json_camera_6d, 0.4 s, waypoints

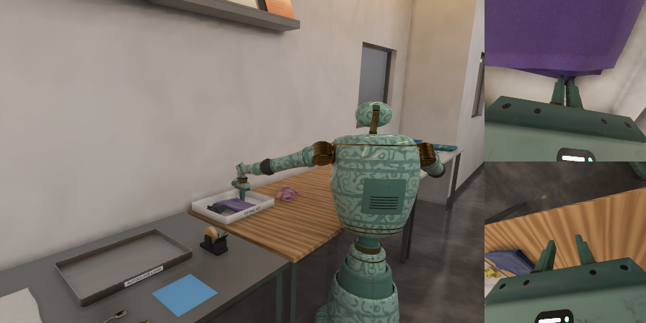R 923 73 1980, 4 88 46, -72 35 -60, 38. L 0 251 2003, 0 98 22, -61 -17 77, 6. Base. Camera 706, -1 -98 -22
{"right": {"position": [0.923, 0.073, 1.980], "rotation": [0.698, 0.306, -0.648, -0.715, 0.352, -0.604], "gripper": 0.038}, "left": {"position": [0.000, 0.251, 2.003], "rotation": [-0.793, 0.134, -0.594, -0.609, -0.171, 0.774], "gripper": 0.006}, "base": [0.000, 0.000, 0.000]}

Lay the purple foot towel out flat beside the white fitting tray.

{"right": {"position": [0.923, 0.073, 1.980], "rotation": [0.698, 0.306, -0.648, -0.715, 0.352, -0.604], "gripper": 0.038}, "left": {"position": [0.092, 0.128, 2.033], "rotation": [-0.725, 0.319, -0.610, -0.674, -0.149, 0.723], "gripper": 0.007}, "base": [0.000, 0.000, 0.000]}
